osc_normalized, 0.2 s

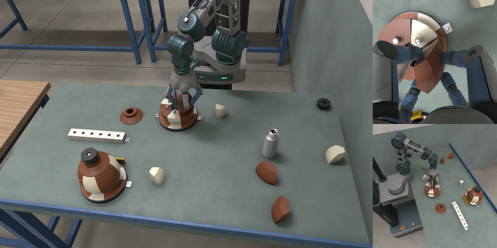R 426 -44 977, -2 -3 -100, 96 26 -2, 48, tips 0 -40 156, 28 0 157, 0 27 156, -39 0 157. Base. Camera 1253 166 1785, -65 -17 -74, -16 98 -9

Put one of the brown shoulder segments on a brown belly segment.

[-0.001, -0.004, -0.029, -0.004, -0.013, -0.013, 0.59, 0.000, 0.000, 0.000, 0.000, 0.000, 0.000, -0.006, 0.002, 0.000, 0.000, 0.000, 0.000, 0.000, 0.000, 0.000]
